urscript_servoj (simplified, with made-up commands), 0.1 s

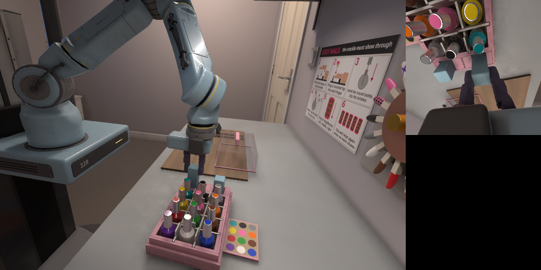R joints -23 48 -45 111 37 49 29, 533 -75 87, 0 -2 -100, -100 6 0, 24. Torso joints 496. Base. Camera 604 -494 342, -14 92 -36, 98 18 6
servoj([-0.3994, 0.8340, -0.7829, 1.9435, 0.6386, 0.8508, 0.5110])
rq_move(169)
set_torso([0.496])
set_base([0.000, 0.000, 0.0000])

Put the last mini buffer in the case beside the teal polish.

servoj([-0.3874, 0.8606, -0.7639, 1.9478, 0.6848, 0.8226, 0.4889])
rq_move(182)
